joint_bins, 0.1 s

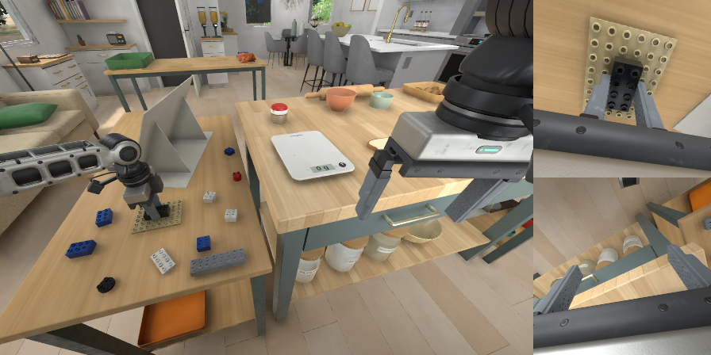R joints 106 53 -74 130 -63 105 -98, 289 -180 269, 0 0 -100, 0 100 0, 110. L joints 81 57 -96 87 86 -76 -42, 476 334 27, 0 0 -100, 96 29 0, 30. Torso joints 330. Base. Camera 123 1 462, 76 2 -65, 3 -100 0

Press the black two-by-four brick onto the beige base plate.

128 128 128 128 128 128 128 255 128 128 128 128 128 128 128 0 128 128 128 128
